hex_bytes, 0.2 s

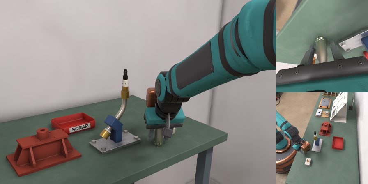R 78 396 829, -11 88 47, -97 0 -22, 46. Camera 1222, 1 29 96, 100 -3 0

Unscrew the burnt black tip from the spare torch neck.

7E17FF6F07FA803813957
